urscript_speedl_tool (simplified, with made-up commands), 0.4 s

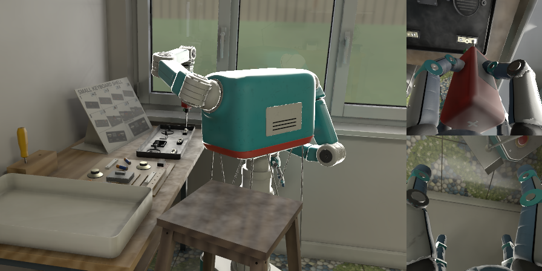R 345 738 1742, -1 100 -3, -70 2 71, 126, tips 0 -73 123, 72 0 123, 0 72 123, -72 0 123. L -72 372 1906, 1 100 2, -70 -1 71, 34, tips 0 23 122, 25 0 122, 0 -25 122, -23 0 122. Base. Camera 1291, 1 29 96, 100 -3 0

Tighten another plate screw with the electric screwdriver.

right: speedl(in_tool([0.000, 0.000, 0.000, 0.00, 0.00, 0.00]), a=5)
right: rq_move(0)
right: set_thumb([0.000, 0.000, 0.000])
right: set_index([0.000, 0.000, 0.000])
right: set_middle([0.000, 0.000, 0.000])
right: set_ring([0.000, 0.000, 0.000])
left: speedl(in_tool([-0.002, 0.000, 0.014, 0.00, 0.00, 0.00]), a=5)
left: rq_move(215)
left: set_thumb([0.000, 0.000, 0.000])
left: set_index([0.000, 0.000, 0.000])
left: set_middle([0.000, 0.000, 0.000])
left: set_ring([0.000, 0.000, 0.000])
set_base([0.000, 0.000, 0.000])
